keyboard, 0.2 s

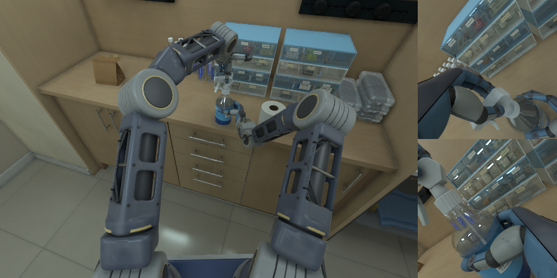R 71 543 726, -84 0 54, 54 0 84, 70, tips 14 -2 105, 17 81 106, 3 81 106, -11 80 102. L 72 411 732, 7 100 0, -7 0 -100, 19, tips 13 -21 105, 20 -54 106, 5 -51 106, -9 -34 52. Camera 633, 0 72 69, 100 0 0

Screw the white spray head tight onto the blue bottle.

R> x15 L> d1 i1 e17 j5 x15 ring 0 0 -1
